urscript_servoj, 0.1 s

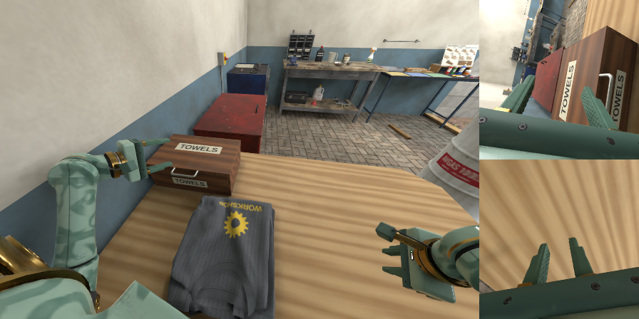R joints 52 58 -56 131 89 -110 8, 420 -245 946, 32 2 -95, 95 0 32, 30. L joints -1 20 48 131 98 -88 -84, 420 419 1074, 92 -28 -28, -31 -6 -95, 70. Torso joints 343. Base. Head 24 40. Camera 142 35 1389, 70 31 -64, 41 -91 0
servoj([0.9051, 1.0178, -0.9741, 2.2882, 1.5546, -1.9181, 0.1444]) # right
rq_move(184) # right
servoj([-0.0206, 0.3555, 0.8347, 2.2890, 1.7029, -1.5384, -1.4656]) # left
rq_move(92) # left
set_torso([0.343])
set_base([0.000, 0.000, 0.0000])
set_head([0.4193, 0.6972])

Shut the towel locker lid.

servoj([-0.0173, 0.3593, 0.8320, 2.2895, 1.7019, -1.5366, -1.4596]) # left
set_base([0.000, 0.000, 0.0001])
set_head([0.4182, 0.6969])
